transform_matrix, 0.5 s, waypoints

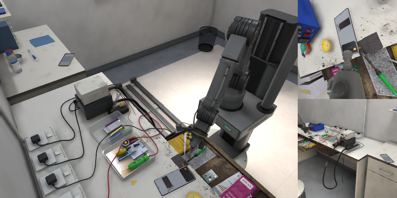R 518 157 68, 65 22 -73, -19 -88 -44, 40. Base. Camera 936 483 863, -42 -61 -67, -82 57 -1
matrix: 0.737 -0.192 0.648 0.518 -0.425 -0.877 0.223 0.157 0.526 -0.440 -0.728 0.068; gripper: 0.040
base: 0.000 0.000 0.000

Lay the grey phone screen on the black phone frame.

matrix: 0.919 -0.345 0.190 0.587 -0.362 -0.930 0.064 0.174 0.155 -0.128 -0.980 0.042
